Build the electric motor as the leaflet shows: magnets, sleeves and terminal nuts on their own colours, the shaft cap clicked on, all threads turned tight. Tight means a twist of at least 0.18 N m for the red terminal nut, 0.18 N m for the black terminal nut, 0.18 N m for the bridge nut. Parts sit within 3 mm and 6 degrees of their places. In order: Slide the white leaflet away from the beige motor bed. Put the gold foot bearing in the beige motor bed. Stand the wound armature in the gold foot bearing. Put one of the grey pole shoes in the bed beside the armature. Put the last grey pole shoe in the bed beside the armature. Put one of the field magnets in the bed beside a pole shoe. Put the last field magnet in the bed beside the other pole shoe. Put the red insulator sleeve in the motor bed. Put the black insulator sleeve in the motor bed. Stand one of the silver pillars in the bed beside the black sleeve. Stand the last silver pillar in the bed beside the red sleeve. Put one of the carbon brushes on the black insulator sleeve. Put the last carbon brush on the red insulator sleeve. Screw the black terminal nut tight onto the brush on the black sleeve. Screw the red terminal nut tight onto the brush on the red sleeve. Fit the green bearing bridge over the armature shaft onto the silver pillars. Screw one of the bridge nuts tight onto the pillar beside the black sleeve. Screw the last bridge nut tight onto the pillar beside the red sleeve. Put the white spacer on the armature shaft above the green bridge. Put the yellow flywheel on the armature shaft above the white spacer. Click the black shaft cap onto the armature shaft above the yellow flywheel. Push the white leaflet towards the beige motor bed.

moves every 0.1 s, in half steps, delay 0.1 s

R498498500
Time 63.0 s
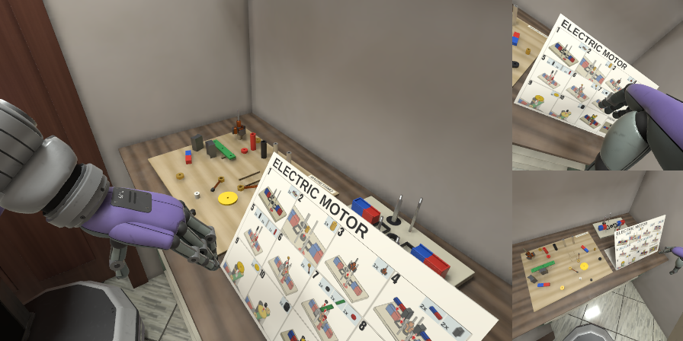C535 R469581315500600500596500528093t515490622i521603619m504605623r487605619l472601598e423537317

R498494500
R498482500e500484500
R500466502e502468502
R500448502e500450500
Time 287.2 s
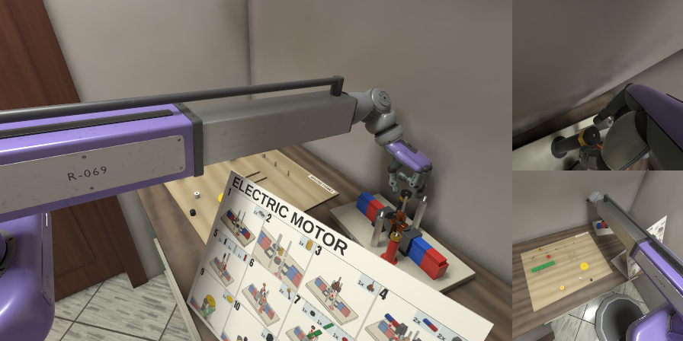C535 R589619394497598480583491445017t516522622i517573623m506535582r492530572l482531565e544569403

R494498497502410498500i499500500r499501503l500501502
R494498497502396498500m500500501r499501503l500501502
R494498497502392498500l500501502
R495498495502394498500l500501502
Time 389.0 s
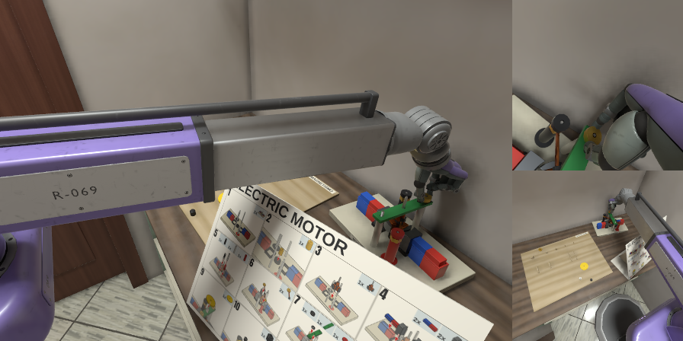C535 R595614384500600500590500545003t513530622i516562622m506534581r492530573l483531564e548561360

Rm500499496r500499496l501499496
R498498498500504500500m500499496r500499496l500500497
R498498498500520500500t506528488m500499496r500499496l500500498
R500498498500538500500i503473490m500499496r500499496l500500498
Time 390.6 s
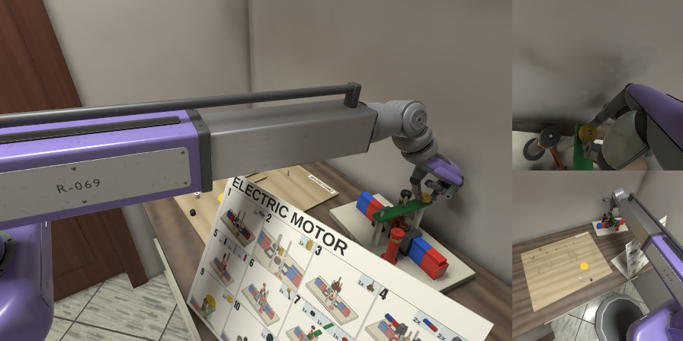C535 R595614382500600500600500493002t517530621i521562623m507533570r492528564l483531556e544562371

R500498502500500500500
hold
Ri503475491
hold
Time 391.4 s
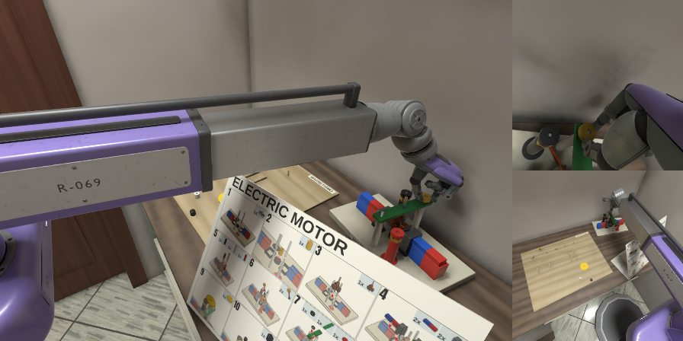C535 R595614381500600499600500493001t518531621i517561622m507533570r492528564l483531556e544561371

Rt506527487i504476491
R501498506t503516494i501487496r500500499
R500498512502498500500t500501500i501499500r500500499l501500500
R499496516t500499500i500501500r499500500l499500500
Rr499500500l500500501
Rt503501499i501500500r500500499l500500501
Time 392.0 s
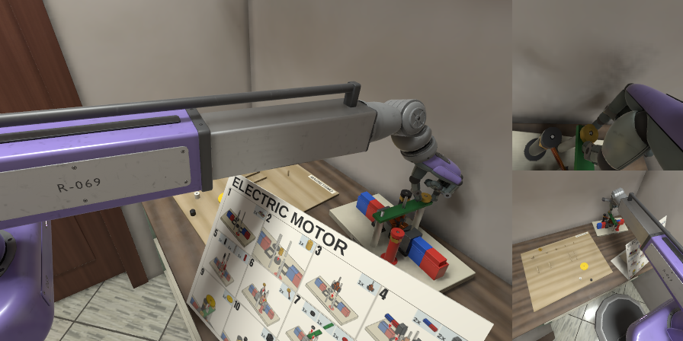C535 R595614383499600499600500493006t515528622i516563622m507533570r492528564l482531556e544561371

Rt503501499r501500500l501500500
R500498502502498498500t502498499i500503500
Rt500495500i500507500m500500506r500500504l500500502
Rt498494500i499509500m500501506r499501509l500500505
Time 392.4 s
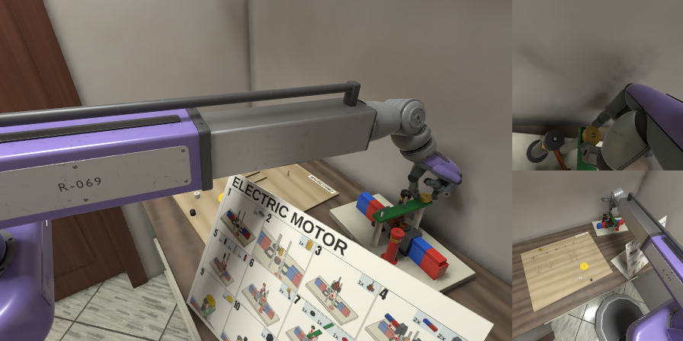C535 R595614384500600500600500494009t518526621i516566623m507533570r492528565l483531556e544561372

Rt498497501i499506500m500502508l500500508
Ri499502500m500501504r499502508l500500510
R498498500500496500500m500500507r500502505l500501509
R496498499500472502500t499501500m499501506r500501503l500501502
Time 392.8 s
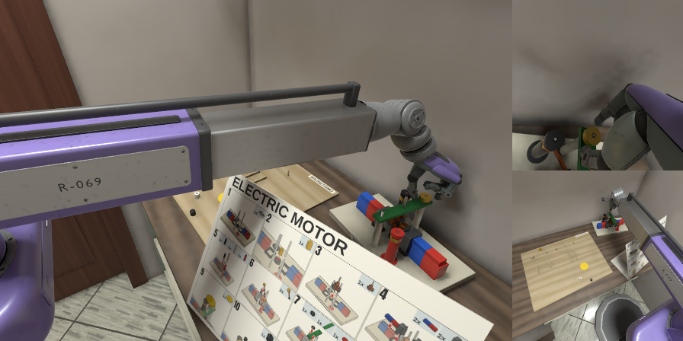C535 R595614384500600500600500494017t516522622i515573623m507534579r491530575l482531566e544561372

R496498499500440502500m499501505r500501501l500501502
R496498497500418500500m500501503l500501502
R498496500502412500500t500502500m500502503l500501503
R500496498502412500500t500505500i500496500
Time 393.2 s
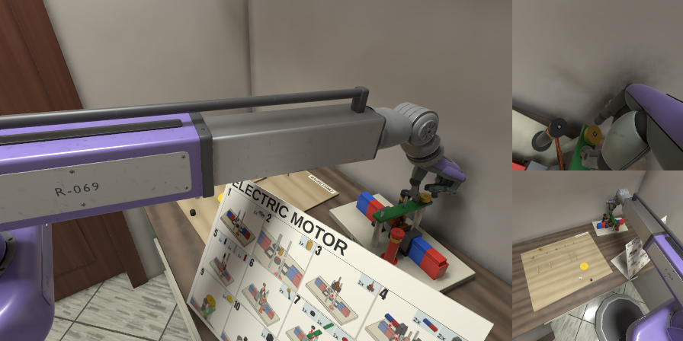C535 R594614384499600499595501532017t515522622i515573623m506535585r491531578l482532569e545561365

R500496500502416500500t500505500
R498496498502440500500t500505500i500496500
R498496498t500504500i500496500
R498496500502492500500t500499500i500495500
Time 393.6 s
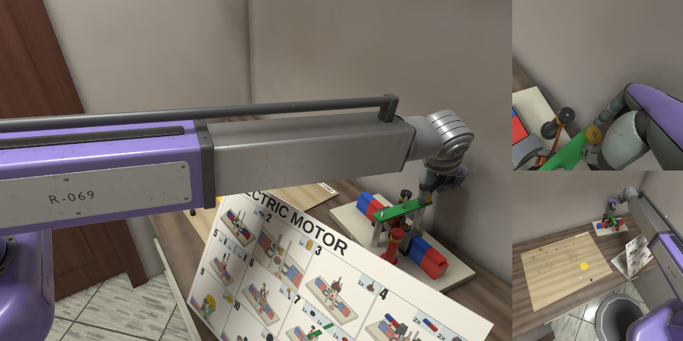C535 R595614384499600499570501571010t515527622i515569623m506536587r491532578l482532570e553561356

Ri501495500
R498498500502500500500t500501500i500499500
Rt501513497i501490498m500499499r500499498l501500500
Rt502523492i503479494m500498496r500499496l501499496
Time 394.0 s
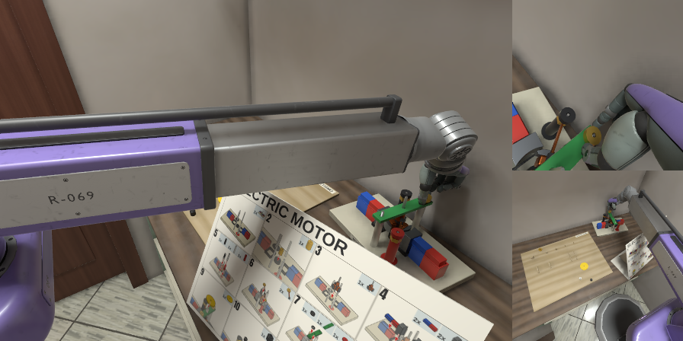C535 R595614384499600500569501572009t515527622i515566623m506536587r491532578l482532570e554561355

Rt502522492i503478494
Rm500498496r500499496l501499496
Rt502519493i503481495m500498496r500499496l501500496
Rt501513496i502487497m500498496r500499496
